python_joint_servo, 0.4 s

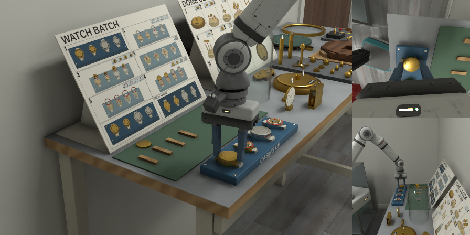R joints -53 35 109 1 37 116, 369 405 47, -1 0 -100, 90 45 -1, 44. Torso joints 530. Camera -326 1073 565, 73 -55 -41, -61 -80 -1
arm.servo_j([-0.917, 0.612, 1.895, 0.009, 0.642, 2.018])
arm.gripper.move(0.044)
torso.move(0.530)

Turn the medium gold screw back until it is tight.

arm.servo_j([-0.918, 0.613, 1.894, -0.003, 0.643, 2.861])
arm.gripper.move(0.034)
